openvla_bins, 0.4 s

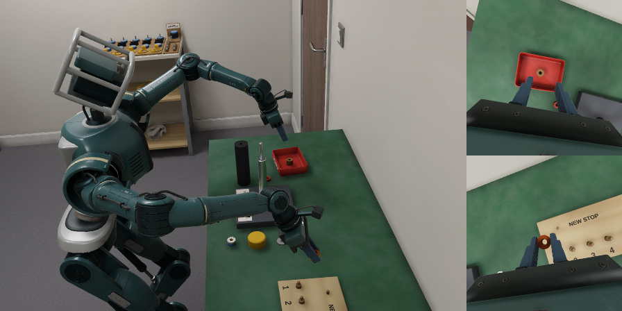R 218 264 1250, 56 73 39, -7 52 -85, 24. L 189 -80 1765, 44 75 50, 9 51 -85, 44. Base. Camera 1015, -8 -85 -52

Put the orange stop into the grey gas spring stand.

94 63 135 126 93 107 0 77 109 92 130 159 138 103 128 128 128
